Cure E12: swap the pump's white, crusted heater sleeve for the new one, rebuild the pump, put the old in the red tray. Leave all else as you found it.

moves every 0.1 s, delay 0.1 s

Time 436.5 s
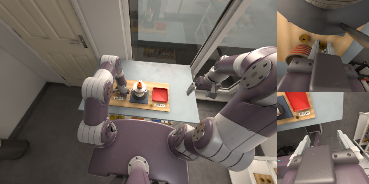C560 R585634317500600500599500489094e558534269 L469718355500600499496499400034e466593336 E507560

hold
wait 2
L500498499
L500485499
L500468499501499500500
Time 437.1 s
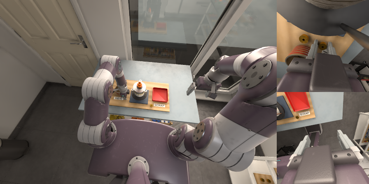C560 R585634317500600499599500489094e558534268 L469718354500600499496499400033e466593336 E507560

L501450500
L502440499500497500507
L506434500500492500500
L511434500499485500500
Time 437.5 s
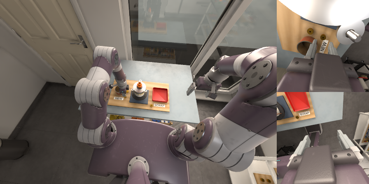C560 R585633317500600499599500489094e558534268 L470697354500600501500501400040e466577330 E507560

L518436500499476499500
L525439501499467499500
L534445502499457499500
L540453502499448499500
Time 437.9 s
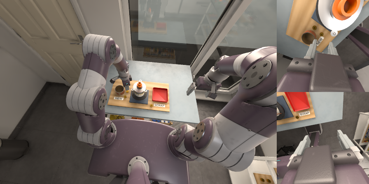C560 R585633317500600499599500489094e558534268 L478671355500600501537501407040e468558318 E507560

L543464502499443499500
L543475502499443499500
L538487502499450499500
L530496502499460499500
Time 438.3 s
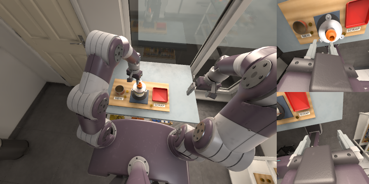C560 R585633317500600500599500489094e558534268 L495658357499600501592501460040e475551311 E507560

L518499500500476499500
L506499499500491499500
hold
L499499499500500499500
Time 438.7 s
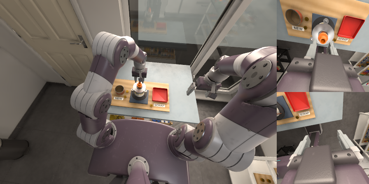C560 R585634317500600500599500489094e558534268 L501658357499600500599501488040e479553311 E507560

L500501499
L500510499
L500520499
L500523499
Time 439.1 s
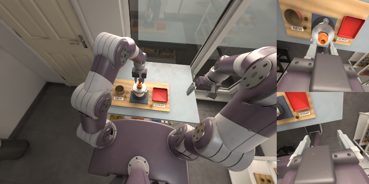C560 R585633317500600500599500489094e558534268 L501661357500600500599500488040e480554312 E507560

L499519499
L499511499
L499504499
hold
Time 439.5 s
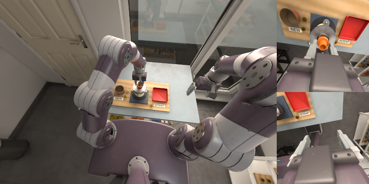C560 R585634317500600500599500489094e558534268 L501668357500600500599500488040e481558315 E507560

hold
L499499499500500500460
hold
hold
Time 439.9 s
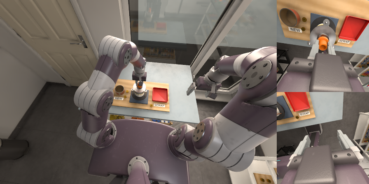C560 R585634317500600500599500489094e558534268 L501668357500600500599500488025e481558316 E507560

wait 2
L500498499
L500495499
L499491499
L499487499
L499484499
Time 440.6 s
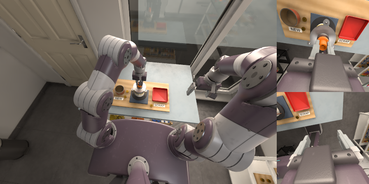C560 R585634317500600499599500489094e558534268 L501667357500600500599500488025e481557315 E507560

L499481499
L499480499
L500480499
L500487499
